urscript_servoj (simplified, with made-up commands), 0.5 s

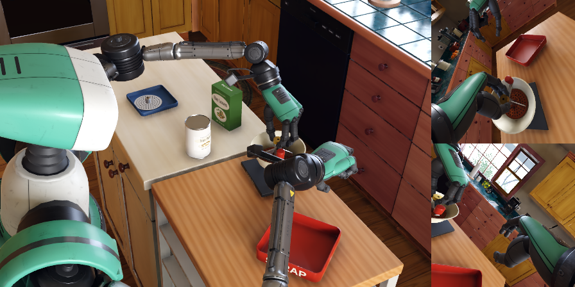R joints 81 36 -61 106 39 -58 37, 626 -11 171, 44 18 -88, 76 45 47, 44, tips 15 17 124, 24 76 125, 6 76 125, -10 40 66, -21 39 60. L joints 106 53 -89 81 114 -67 -41, 592 209 115, 0 2 -100, -41 91 2, 15, tips 15 -31 124, 24 -60 125, 6 -62 125, -10 -41 57, -22 -41 51. Torso joints 194. Base. Camera 136 -771 922, 23 76 -61, 96 -29 0
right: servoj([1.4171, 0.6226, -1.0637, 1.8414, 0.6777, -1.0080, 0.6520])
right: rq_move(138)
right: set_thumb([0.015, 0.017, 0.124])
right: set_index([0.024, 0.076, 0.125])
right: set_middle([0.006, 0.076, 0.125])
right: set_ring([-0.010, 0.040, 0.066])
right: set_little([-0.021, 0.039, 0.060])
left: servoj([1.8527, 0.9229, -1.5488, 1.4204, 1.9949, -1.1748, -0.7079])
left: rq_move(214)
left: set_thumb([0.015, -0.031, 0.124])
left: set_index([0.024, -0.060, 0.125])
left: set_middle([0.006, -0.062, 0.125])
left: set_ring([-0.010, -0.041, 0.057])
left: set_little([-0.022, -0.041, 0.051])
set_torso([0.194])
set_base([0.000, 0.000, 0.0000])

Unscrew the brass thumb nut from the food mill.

right: servoj([1.4183, 0.6217, -1.0637, 1.8415, 0.6772, -1.0098, 0.6524])
left: servoj([2.0145, 1.0008, -1.7326, 1.8070, 1.2877, -1.0948, 0.7385])
left: rq_move(253)
left: set_thumb([0.017, -0.049, 0.118])
left: set_index([0.022, -0.052, 0.122])
left: set_middle([0.006, -0.052, 0.120])
left: set_ring([-0.011, -0.042, 0.056])
left: set_little([-0.021, -0.041, 0.052])
set_base([0.000, 0.000, 0.0002])
